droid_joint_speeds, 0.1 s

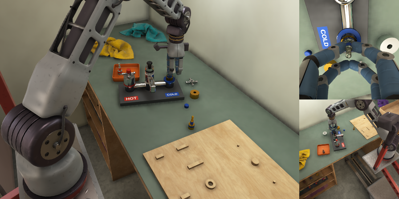R joints -27 41 87 0 53 -41, 848 290 95, -1 0 -100, 36 93 -1, 6, tips 19 -11 145, 18 11 145, -18 5 143, -18 -5 143. Torso joints 393. Base. Camera 348 -484 690, 34 69 -64, 90 -44 -1

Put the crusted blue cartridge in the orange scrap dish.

[0.00, -0.03, -0.01, 0.00, 0.04, 0.00, 1.00, 0.000, 0.000, 0.000, 0.000, 0.000, 0.000, 0.000, 0.000, 0.000, 0.000, 0.000, 0.000, 0.000, 0.000, 0.000, 0.00]
